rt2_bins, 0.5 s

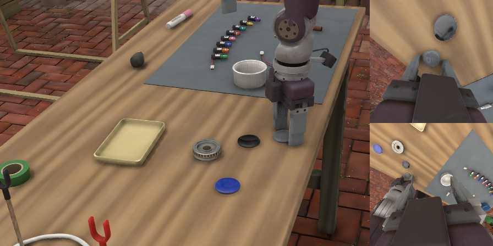R 421 -250 248, 0 0 -100, 0 -100 0, 94. L 357 -84 12, 3 0 -100, -8 -100 0, 57. Camera 873 713 592, -30 -81 -50, -92 39 -7

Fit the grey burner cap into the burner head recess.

0 128 128 128 128 128 128 0 128 128 130 128 127 128 162
